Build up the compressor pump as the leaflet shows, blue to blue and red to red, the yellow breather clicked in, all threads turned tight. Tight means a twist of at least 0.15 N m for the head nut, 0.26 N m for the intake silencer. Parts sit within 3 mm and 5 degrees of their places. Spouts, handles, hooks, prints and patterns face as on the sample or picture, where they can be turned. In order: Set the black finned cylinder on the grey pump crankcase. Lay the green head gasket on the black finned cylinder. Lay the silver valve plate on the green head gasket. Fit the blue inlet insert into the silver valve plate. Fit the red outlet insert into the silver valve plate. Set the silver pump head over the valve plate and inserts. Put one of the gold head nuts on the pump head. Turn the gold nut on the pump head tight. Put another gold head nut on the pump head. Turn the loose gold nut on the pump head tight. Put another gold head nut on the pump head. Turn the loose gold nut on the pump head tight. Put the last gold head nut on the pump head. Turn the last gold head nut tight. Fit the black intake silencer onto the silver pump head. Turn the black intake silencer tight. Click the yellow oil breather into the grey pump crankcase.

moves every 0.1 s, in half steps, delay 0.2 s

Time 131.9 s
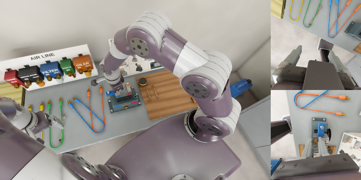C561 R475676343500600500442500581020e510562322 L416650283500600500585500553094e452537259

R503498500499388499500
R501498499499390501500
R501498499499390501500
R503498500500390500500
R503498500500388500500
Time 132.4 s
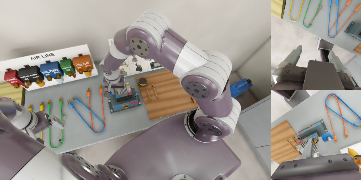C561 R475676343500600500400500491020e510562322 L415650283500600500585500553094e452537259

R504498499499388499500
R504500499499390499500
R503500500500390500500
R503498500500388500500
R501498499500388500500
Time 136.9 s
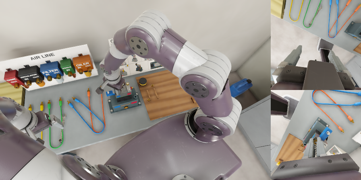C561 R476677343501600499417501555012e509562322 L416650283500600500585500553094e452537259

R501498501503608500500
R501498501503600500500
R501498501503584500500
R503498500503550500500
hold
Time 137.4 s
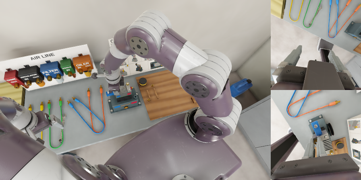C561 R476677343500600499499501600012e509562323 L416650283500600500585500553094e452537259

hold
hold
R501498499500500500510
R501498499500500500508
R503498500503500500500
hold
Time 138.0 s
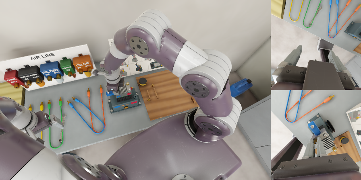C561 R475677343500600499514501599022e509562323 L416650283500600500585500553094e452537259

R503498500500482500500
R503498500500448500500
R503500500500418500500
R503500500500400500500
R503498500500392500500
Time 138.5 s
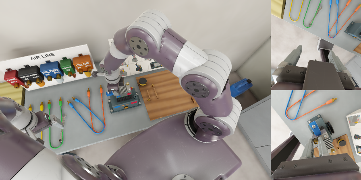C561 R475677343500600500496500600020e509562322 L416650283500600500585500553094e452537259

R503498497497390500500
R503498497497388500500
R503498500500388500500
R503498500500390500500
R503498500500390500500
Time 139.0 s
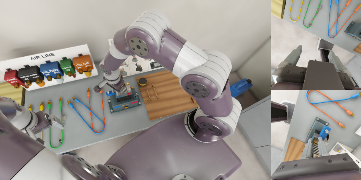C561 R475677343500600500414500550020e509562322 L416650283500600500585500553094e452537259

R503498500500390500500
R503498500499388499500
R501498499499388499500
R501500499500390500500
R503500500499390501500
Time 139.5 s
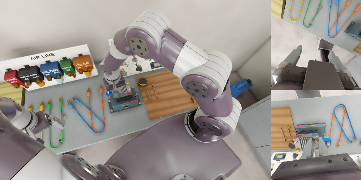C561 R476677343500600500413501451020e509562322 L416650283500600500585500553094e452537259

R503498500499388501500
R503498500500388500500
R504498499500390500500
R503498497500390500500
R501498499500388500500
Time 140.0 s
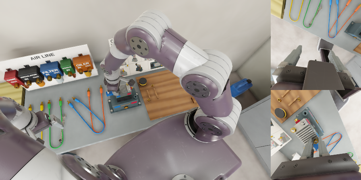C561 R475677343500600500499500400020e509562322 L416650283500600500585500553094e452537259

R501498499500388500500
R503498500500390500500
R503498500500390500500
R503500500500390500500
R504500499500396500500
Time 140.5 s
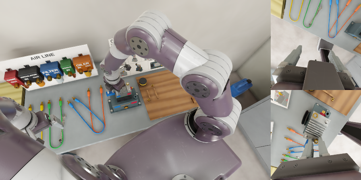C561 R475677343500600500586500449020e510562322 L416650283500600500585500553094e452537259

R504498499500404500500
R501498499500432500500
R501498499500468500500
hold
hold
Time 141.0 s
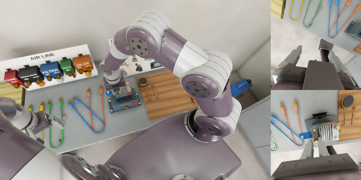C561 R475677343500600500594500534020e509562322 L416650283500600500585500553094e452537259

R503498500500502500480
hold
hold
hold
R501498499500518500500
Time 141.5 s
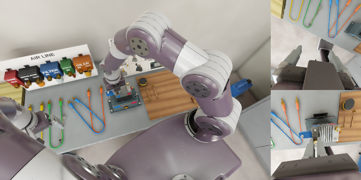C561 R476677343500600500593500538012e509562322 L416650283500600500585500553094e452537259

R501498499500552500500
R501500499501584501500
R501500499501602501500
R501500499501608501500
R501500499501610501500
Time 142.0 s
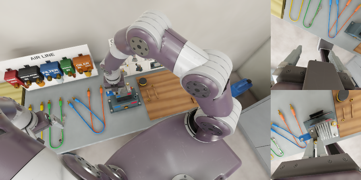C561 R476677343500600500600500503012e510562322 L416650283500600500585500553094e452537259

R500500500501612501500
R499500499501612501500
R499500499501612501500
R500500500501612501500
R500500500501612501500
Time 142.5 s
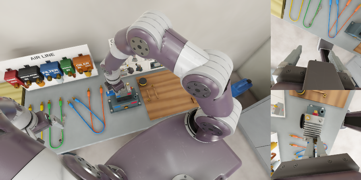C561 R476677343500600500554500416012e510562322 L416649283500600500585500553094e452537259

R500500500503612500500
R500500500503612500500
R500500500501614501500
R499500501501612501500
R499500501503612500500
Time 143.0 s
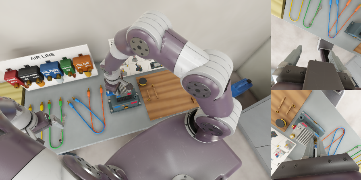C561 R476677343500600500455500411012e510562322 L416650283500600500585500553094e452537259

R499500501503612500500
R499500501503612500500
R501500501503612500500
R501500501503612500500e494496503 Le501500499
R501500501503612500500
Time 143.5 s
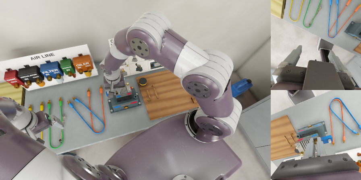C561 R476677342501600499400500495012e509562322 L416650283500600500585500553094e452537259

R501500501503612500500
R501500501503612500500
R501500501503612500500
R501500501503606500500
R501500501501594499500
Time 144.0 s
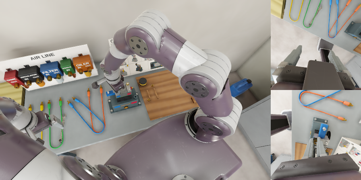C561 R476677343500600499446501584012e509562323 L416650283500600500585500553094e452538259

R503500500501568499500
R503500500503532500500
hold
hold
R503500500501498499510
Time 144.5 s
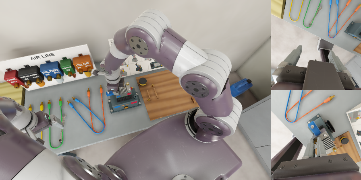C561 R476677343500600499514501599012e509562323 L416650283500600500585500553094e452538259

R503500500501500499508
R501498499500494500500
R501498499500464500500
R503498500500430500500
R504498499500408500500
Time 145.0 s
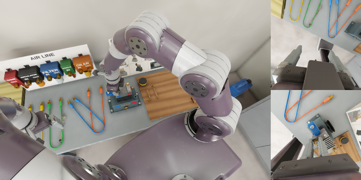C561 R475677343500600499512501599020e509562323 L415650283500600500585500553094e452537259

R503498500499396501500
R503498500499390501500
R503498500500390500500
R503498500500390500500
R503498500500388500500
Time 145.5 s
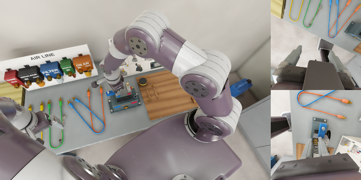C561 R475677343500600500433500575020e509562323 L416650283500600500585500553094e452537259

R503498500500390500500
R501500499499390499500
R501500499499388499500
R503498500499390501500
R504498499499390501500
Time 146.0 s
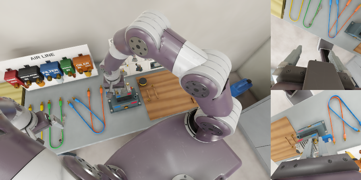C561 R475677343501600500402501480020e509562322 L416650283500600500585500553094e452537259

R503498500500390500500
R501498499500388500500
R501498499500388500500
R503498500500388500500
R503498500500390500500
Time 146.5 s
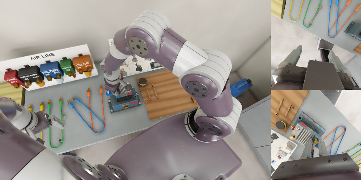C561 R475677343500600500468500405020e509562322 L416650283500600500585500553094e452537259

R503498500500390500500
R501498499500388500500
R501498499500390500500
R504498499500390500500
R504500499500390500500
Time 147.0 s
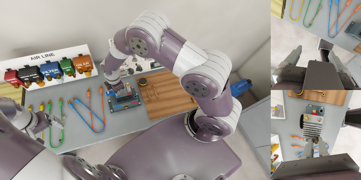C561 R475677343500600500566500425020e509562322 L416650283500600500585500553094e452537259

R503500500500392500500
R503498500500400500500
R503498500500414500500
R501498499500450500500
hold
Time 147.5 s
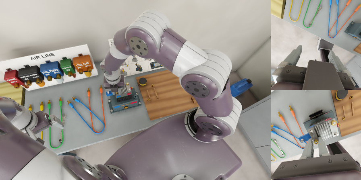C561 R475677343500600500599500516020e509562322 L416650283500600500585500553094e452537259

R503498500500498500500
R504498499500500500480
hold
hold
hold
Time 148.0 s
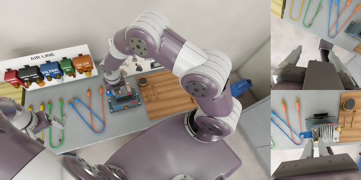C561 R476677343500600500593500538012e509562322 L416650283500600500585500553094e452537259

R501498499500506500500
R501498499500536500500
R501498499500570500500
R501500499500592500500
R501500499501606501500
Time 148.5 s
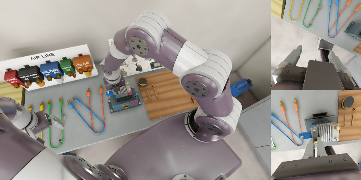C561 R476677343500600500596500527012e509562322 L416650283500600500585500553094e452537259

R500500497501612501500
R500500497501612501500
R499500499501610501500
R499500499501612501500
R499500499501612501500
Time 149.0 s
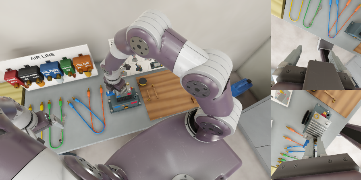C561 R476677343500600500577500437012e509562322 L416650283500600500585500553094e452538259

R499500499501612501500
R499500499501612501500
R500500500503612500500
R499500501503612500500
R499500501503612500500
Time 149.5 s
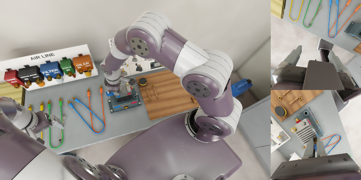C561 R476677343500600500484500401012e509562322 L416650283500600500585500553094e452538259

R499500501501612501500
R499500501501612501500
R499500501503612500500
R500500503503612500500
R500500503503612500500
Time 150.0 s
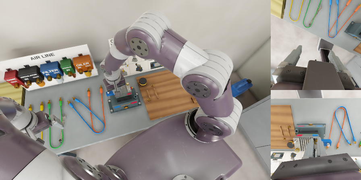C561 R476677342500600499407500464012e509562322 L416650283500600500585500553094e452538259

R501500501503612500500
R501500501503610500500
R501500501503610500500
R501500501503612500500
R501500501503610500500
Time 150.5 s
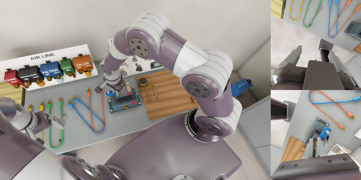C561 R476677342500600499422501563012e509562322 L415650283500600500585500553094e452538259

R501500501503600500500
R503500500503584500500
R503500500501550499500
hold
hold
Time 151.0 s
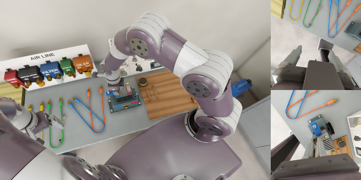C561 R475677343500600499506501600012e509562323 L416650283500600500585500553094e452538259

hold
R503500500501500499510
R503500500500500500508
hold
hold
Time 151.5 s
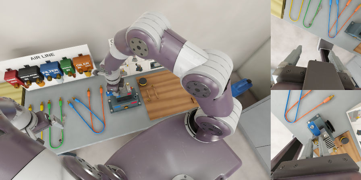C561 R475677343500600499514501599022e509563322 L416650283500600500585500553094e452538259

R503498497501480499500
R503498497500446500500
R503498500500418500500
R503498500500402500500
R503498500499392501500
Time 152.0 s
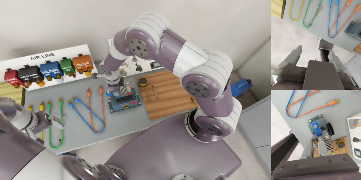C561 R475678343500600499487501599020e509563322 L416650283500600500585500553094e452537259

R503498500499388501500
R503498500500390500500
R503498500500390500500
R503498500500390500500
R503500500499388499500
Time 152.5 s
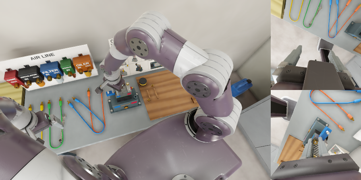C561 R475677343500600500409500541020e509562322 L416650283500600500585500553094e452537259

R501500499499388499500
R501498499500390500500
R504498499500388500500
R504498499500388500500
R503498500497390500500
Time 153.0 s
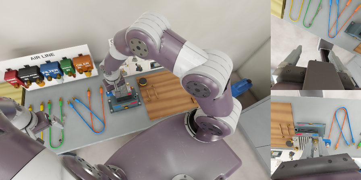C561 R475677343500600501419501442020e509562322 L415650283500600500585500553094e452537259

R503498500499390499500
R501498499500390500500
R501498499500388500500
R503498500500388500500
R503500500500390500500
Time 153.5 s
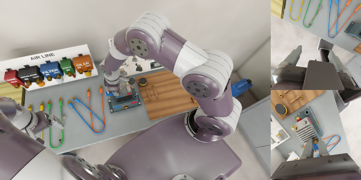C561 R475677343500600500509500400020e509562322 L416650283500600500585500553094e452537259

R503500500499390501500
R501498499499390501500
R501498499500390500500
R504498499500390500500
R504498499500394500500
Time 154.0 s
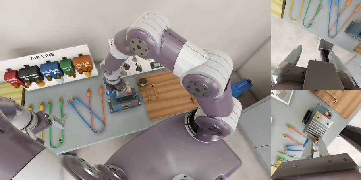C561 R475677343499600500591500458020e510562322 L416650283500600500585500553094e452537259

R503498500500404500500
R501498499500432500500
R501498499500468500500
hold
hold
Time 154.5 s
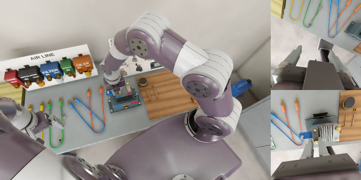C561 R475677343500600500593500537020e509562322 L416650283500600500585500553094e452537259

R504500499500502500480
hold
hold
hold
R501498499500518500500
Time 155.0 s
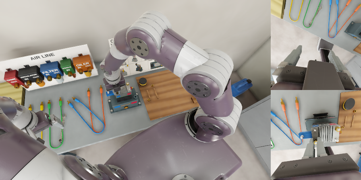C561 R476677343500600500593500537012e509562322 L416650283500600500585500553094e452537259

R501500499500552500500
R501500499501582501500
R501500499501600501500
R501500499501608501500
R501500499501612501500
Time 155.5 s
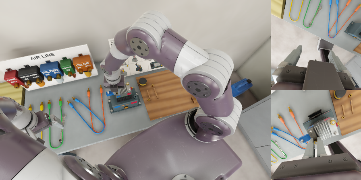C561 R476677343500600500600500494012e510562322 L416650283500600500585500553094e452537259

R499500499501612501500e493498504 Le501500499
R499500499501612501500
R499500499501612501500
R499500499501612501500
R500500500501612501500
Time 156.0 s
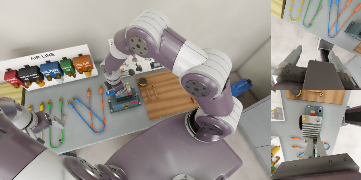C561 R476677343500600500545500411012e509562323 L416649283499600500585500553094e452538259

R500500500503610500500
R500500500503610500500
R499500501501610501500
R499500501501612501500
R499500501501612501500
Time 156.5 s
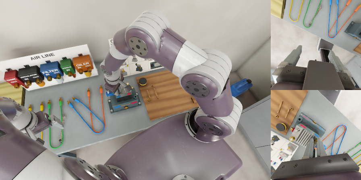C561 R476678343500600500445500416012e509562323 L416650283500600500585500553094e452538259

R499500501503610500500
R499500501503612500500
R501500501503610500500
R501500501503612500500
R501500501503610500500
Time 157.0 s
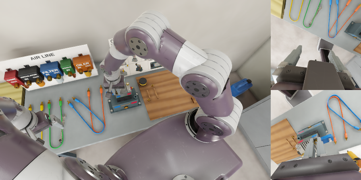C561 R476678342501600499400501506012e509562323 L416650283500600500585500553094e452538259

R501500501503612500500
R501500501503612500500
R501500501503610500500
R501500501503606500500
R501500501503594500500
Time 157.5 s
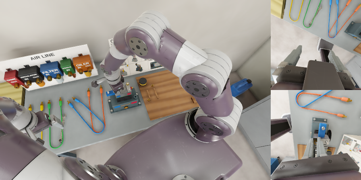C561 R476678343500600499455501589012e509562323 L416650283500600500585500553094e452538259

R503500500503568500500
R503500500503532500500
hold
hold
R503500500501498499510
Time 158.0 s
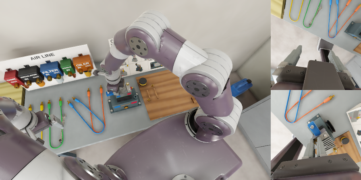C561 R476678343500600499514501599012e509562323 L416650283500600500585500553094e452538259

R503500500501498499508
hold
hold
R501498499500494500500
R501498499500464500500
